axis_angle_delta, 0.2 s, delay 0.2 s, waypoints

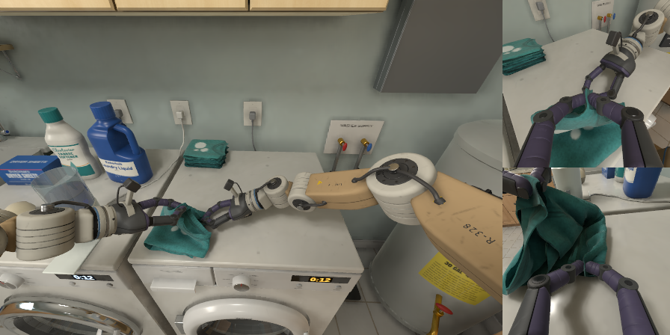R 527 60 20, 16 87 -47, 96 -24 -12, 0, tips 0 -10 144, 0 6 143. L 489 115 112, 56 -69 -46, -78 -63 0, 0, tips 0 10 144, 0 -7 144. Base. Head -9 36. Camera 113 -12 490, 80 -12 -58, -15 -99 0

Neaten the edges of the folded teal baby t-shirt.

right position: 0.0 0.0 0.0; thumb: 0.0 1.4 -0.7; index: 0.0 -2.0 -1.1
left position: 0.0 0.0 0.0; rotation: 0.66 0.43 -0.62 0.9; gripper: 0.0; thumb: 0.0 -1.6 -0.8; index: 0.0 2.1 -1.1
base: 0.0 0.0 0.0
head: -0.4 0.0
